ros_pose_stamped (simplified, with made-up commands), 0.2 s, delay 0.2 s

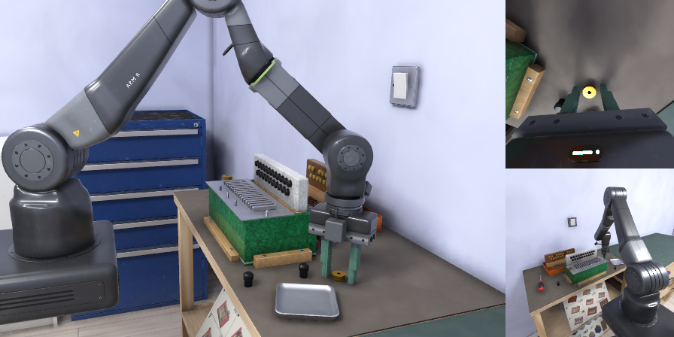R 558 -234 14, 0 0 -100, 64 -77 0, 39. Base. Camera 161 -893 387, 32 92 -23, 95 -32 1
pose: {position: {x: 0.5577, y: -0.2344, z: 0.0141}, orientation: {x: -0.940, y: -0.342, z: -0.001, w: 0.002}}
gripper: {position: 0.0392}
base: {forward: 0.0000, left: 0.0000, turn_left: 0.000}

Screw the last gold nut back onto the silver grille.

pose: {position: {x: 0.5571, y: -0.2338, z: 0.0142}, orientation: {x: -0.940, y: -0.342, z: -0.001, w: 0.002}}
gripper: {position: 0.0002}
